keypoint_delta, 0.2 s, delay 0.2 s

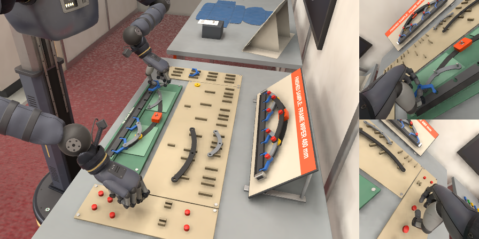R -120 637 532, 0 100 0, 98 0 -20, 11, tips 18 29 106, 17 65 108, 7 44 74, -10 41 66, -21 39 60. L -72 622 1100, 1 100 -1, -96 1 27, 5, tips 17 -33 107, 18 -59 108, 6 -45 62, -10 -43 56, -22 -42 51. Camera 658, 1 58 81, 100 -2 0

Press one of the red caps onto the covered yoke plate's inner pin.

R500516500496499503505499502t500501501i500499500m500500500r500500500l500500500 L499507507505501485496500487t500495497i501507497m500501501r500501500l500500500
